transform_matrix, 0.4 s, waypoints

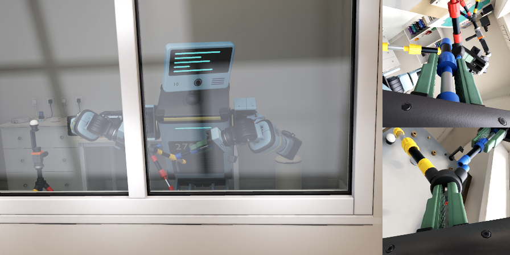R 521 -147 296, -1 90 -44, 55 38 75, 6. L 557 51 292, -19 -91 -36, 69 -38 61, 23. Base. Camera 2051 221 643, -98 -12 -17, -11 99 -4
right matrix: -0.838 0.545 -0.014 0.521 0.230 0.377 0.897 -0.147 0.494 0.749 -0.441 0.296; gripper: 0.006
left matrix: 0.697 0.692 -0.187 0.557 0.137 -0.385 -0.913 0.051 -0.704 0.610 -0.363 0.292; gripper: 0.023
base: 0.000 0.000 0.000

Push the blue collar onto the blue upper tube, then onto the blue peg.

right matrix: -0.838 0.546 -0.015 0.520 0.228 0.374 0.899 -0.147 0.496 0.750 -0.438 0.296; gripper: 0.000
left matrix: 0.646 0.741 -0.185 0.557 0.037 -0.273 -0.961 0.018 -0.763 0.614 -0.204 0.316; gripper: 0.000
